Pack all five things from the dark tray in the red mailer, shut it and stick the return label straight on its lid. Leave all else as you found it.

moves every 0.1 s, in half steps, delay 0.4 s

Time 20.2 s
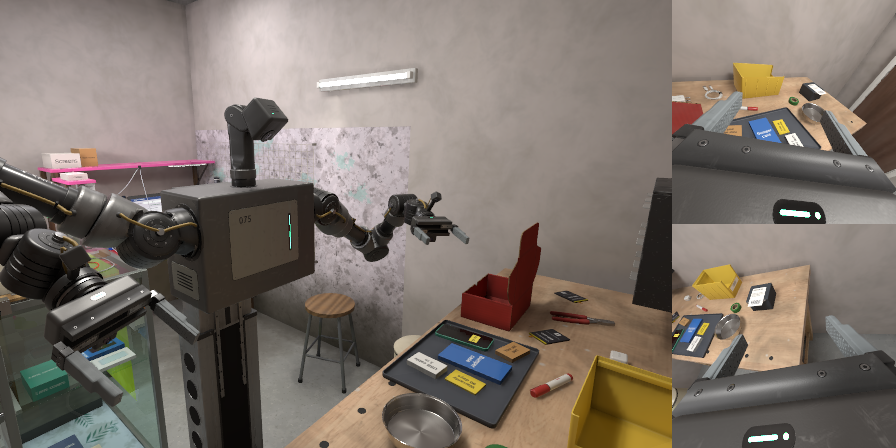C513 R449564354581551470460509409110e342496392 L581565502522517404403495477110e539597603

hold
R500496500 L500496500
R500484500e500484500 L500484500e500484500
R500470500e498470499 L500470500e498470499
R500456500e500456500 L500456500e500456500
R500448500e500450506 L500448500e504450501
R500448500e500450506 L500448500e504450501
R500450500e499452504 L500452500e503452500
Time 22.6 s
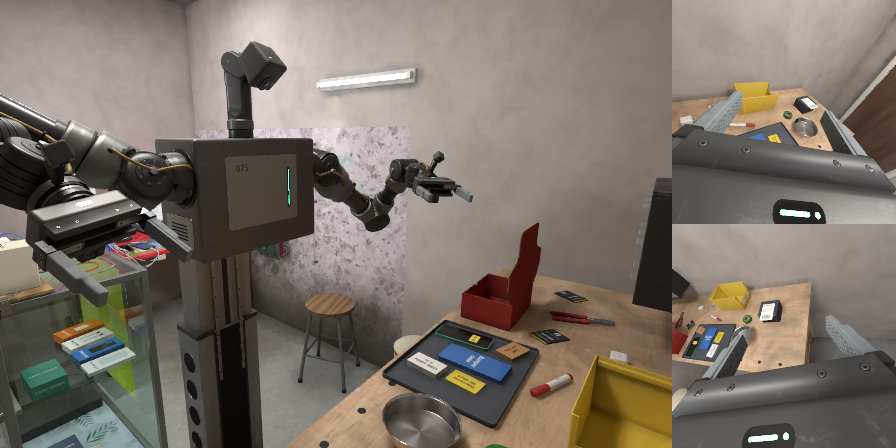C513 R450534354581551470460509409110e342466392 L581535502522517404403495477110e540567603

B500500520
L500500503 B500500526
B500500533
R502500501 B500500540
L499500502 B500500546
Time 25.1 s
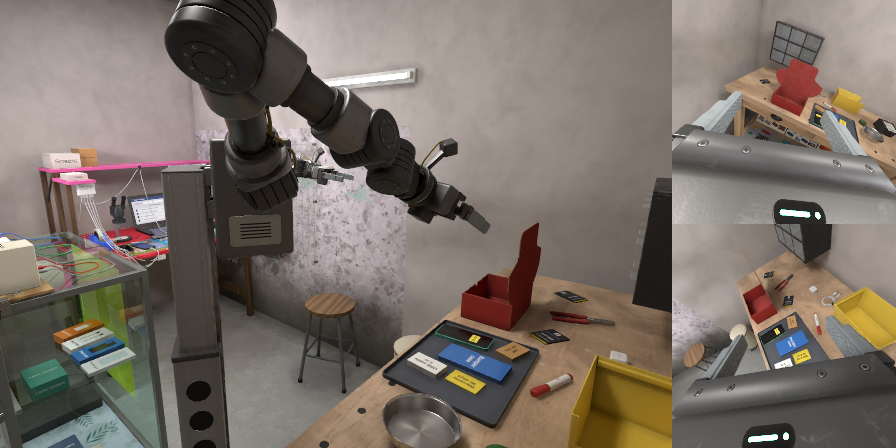C513 R567534435569551552556509417110e477466364 L512535625593517467467495406110e405567644

B500500569
B500500565
B500500560
B500500555
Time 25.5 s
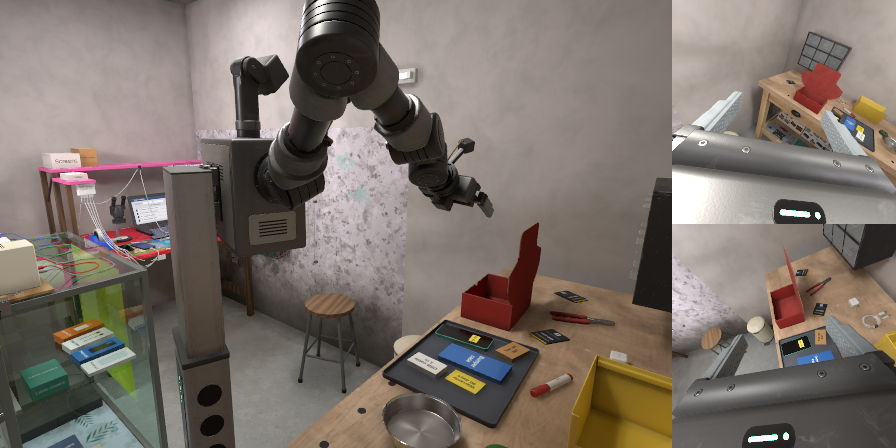C513 R579534472553551568575509435110e514466382 L477535641598517492493495400110e365567629

B500500549
L501500498 B500500543
R500500497 B500500537
B500500531
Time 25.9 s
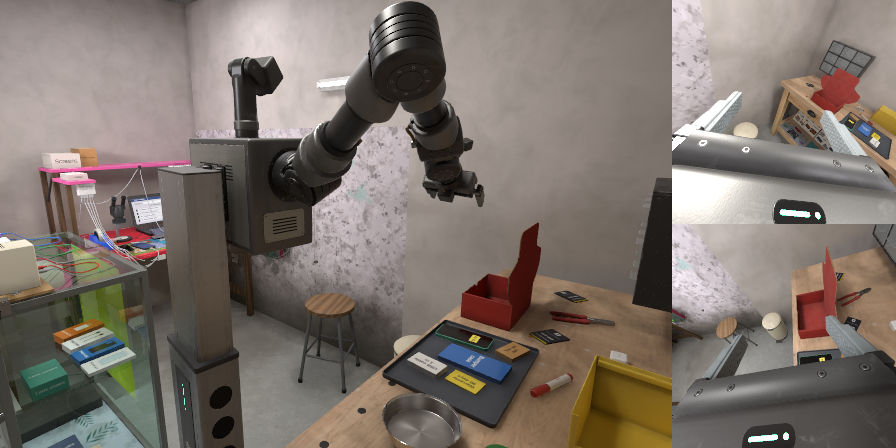C513 R582534499539551577586509450110e535466398 L449535646598517511512495401110e343567614

L503498500 B500500525
B500500518
R500500497 L503500500 B500500511
hold
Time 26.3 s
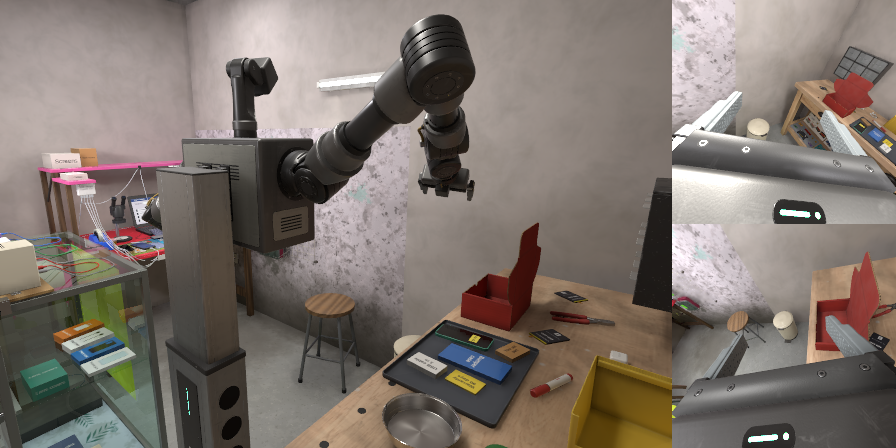C513 R581534517529551581592509461110e546466410 L431535647596517523524495403110e331567603

B505500501
R501498498 B513500500
B522500500
B531500499
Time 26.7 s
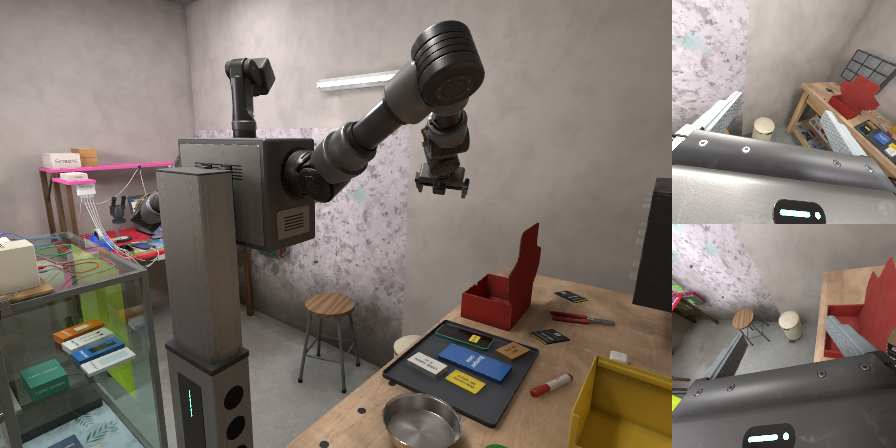C513 R580534524525551582593509466110e549466414 L425535647595517527528495404110e327567599

B540500500
B547500500
B554500500
B560500500
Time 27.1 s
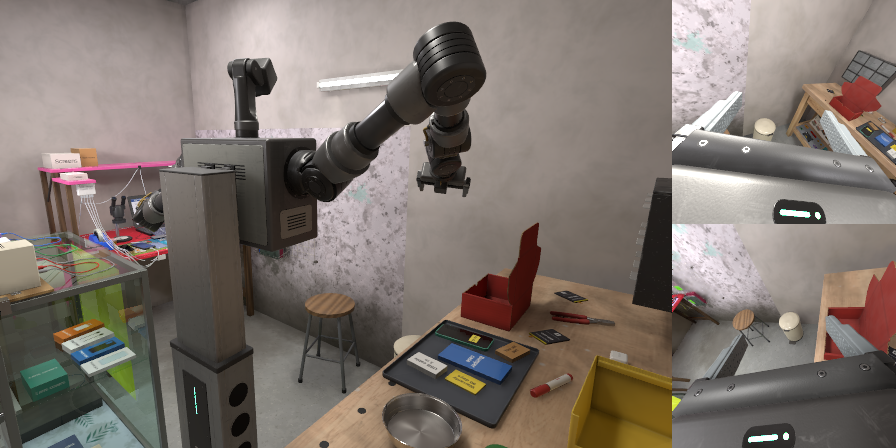C513 R583533527525550583594509466110e552466418 L427534649595517527529495404110e330567603

B565500501
B567500501
B570500501
B570500500
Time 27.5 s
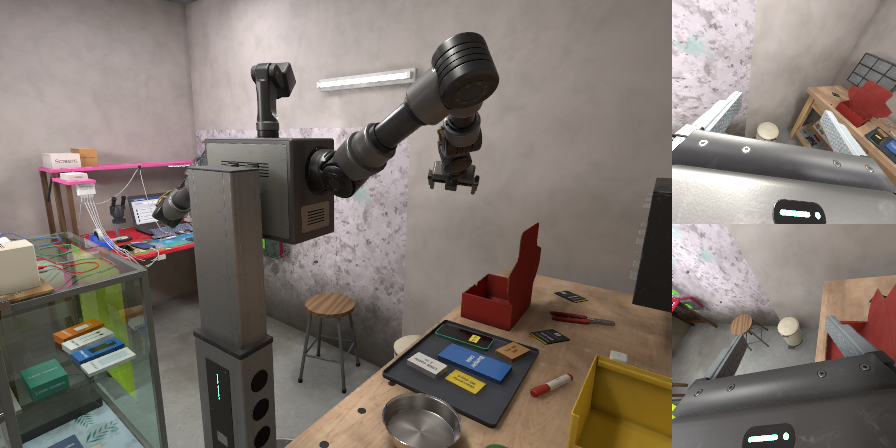C513 R597533546525551582594509466110e567466439 L441535668595517527529495404110e346567624

B571500500
B569500500
B565500501
B562500501
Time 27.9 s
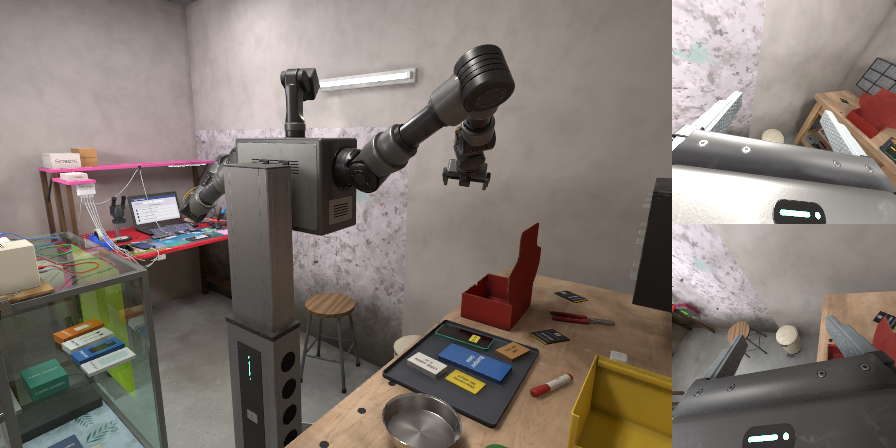C513 R615534570525551582594509466110e585466463 L459535692595517527529495404110e363567648

B557500501
B550500500
B541500500
B535500500
